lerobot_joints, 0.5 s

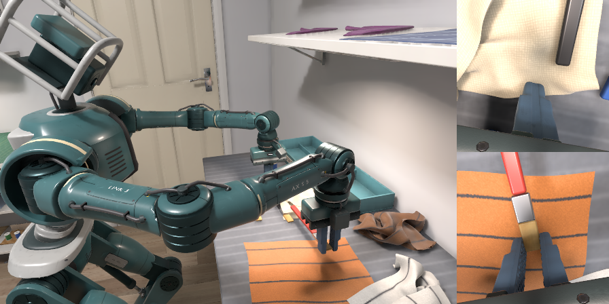R joints 89 35 -86 59 88 -92 -72, 599 -288 42, 1 1 -100, 99 11 1, 17. L joints 81 16 -77 66 78 -95 -41, 564 86 14, 1 0 -100, -100 -1 -1, 0. Torso joints 266. Base. Camera 345 -774 498, 9 92 -39, 99 -13 -7
{"right_j1.pos": 88.8, "right_j2.pos": 35.2, "right_j3.pos": -85.9, "right_j4.pos": 59.0, "right_j5.pos": 87.6, "right_j6.pos": -91.7, "right_j7.pos": -72.4, "right_grip.pos": 15, "left_j1.pos": 80.7, "left_j2.pos": 16.2, "left_j3.pos": -77.2, "left_j4.pos": 66.1, "left_j5.pos": 77.5, "left_j6.pos": -95.3, "left_j7.pos": -41.2, "left_grip.pos": 0, "t1.pos": 266.4, "forward.pos": 0.0, "left.pos": 0.0, "turn_left.pos": 0.0}

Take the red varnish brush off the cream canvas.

{"right_j1.pos": 88.5, "right_j2.pos": 50.7, "right_j3.pos": -86.2, "right_j4.pos": 78.8, "right_j5.pos": 88.7, "right_j6.pos": -91.6, "right_j7.pos": -64.1, "right_grip.pos": 9, "left_j1.pos": 80.3, "left_j2.pos": 16.1, "left_j3.pos": -77.4, "left_j4.pos": 65.9, "left_j5.pos": 77.3, "left_j6.pos": -94.9, "left_j7.pos": -41.3, "left_grip.pos": 0, "t1.pos": 267.5, "forward.pos": 0.0, "left.pos": 0.1, "turn_left.pos": 0.0}
